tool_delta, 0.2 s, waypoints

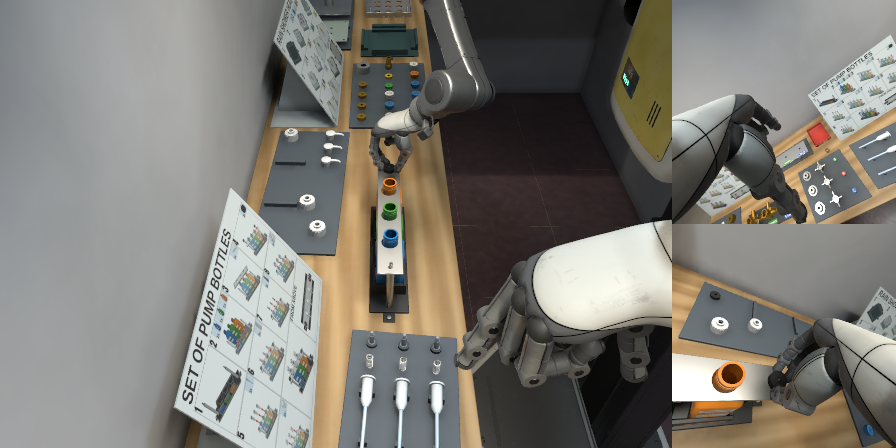R 89 768 959, 0 100 0, -86 0 51, 16, tips 16 33 134, 26 67 136, 6 63 135, -11 47 60. L 146 371 226, 0 100 0, 100 0 -4, 74, tips 9 10 133, 16 -112 134, 6 -47 80, -11 -44 72. Base. Camera 1760, -3 70 71, 100 4 0

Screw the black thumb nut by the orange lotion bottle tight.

R502500500500500501485t500525491i497486495m500492496r500500500 L499499501500500500499t500500500i500500501m500500500r500500500 B500500500
